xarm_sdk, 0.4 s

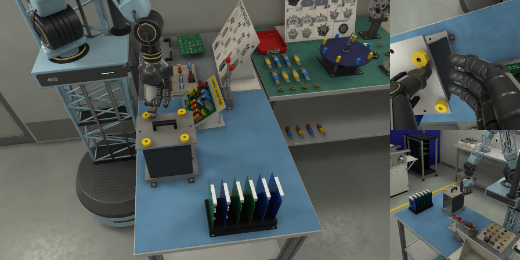R 329 326 229, 12 -5 -99, -94 32 -13, 32, tips 0 -56 176, 30 -2 168, 0 -1 170, -30 -2 169. Base. Camera 1102 378 928, -66 7 -75, 14 99 -4
arm.set_servo_cartesian([329.1, 326.4, 228.6, -172.6, -0.4, -108.8])
arm.set_gripper_position(176)
arm.move_thumb(0.0, -56.0, 175.9)
arm.move_index(30.3, -1.6, 168.5)
arm.move_middle(0.0, -1.2, 169.8)
arm.move_ring(-30.3, -1.8, 169.2)
base.move(0.0, 0.0, 0.0)

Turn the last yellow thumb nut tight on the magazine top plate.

arm.set_servo_cartesian([334.1, 290.3, 229.2, -172.5, -0.2, -108.7])
arm.set_gripper_position(285)
arm.move_thumb(0.0, -78.0, 173.1)
arm.move_index(30.3, -2.3, 168.4)
arm.move_middle(0.0, -1.3, 169.8)
arm.move_ring(-30.3, -1.9, 169.3)
base.move(0.1, 0.0, 0.0)
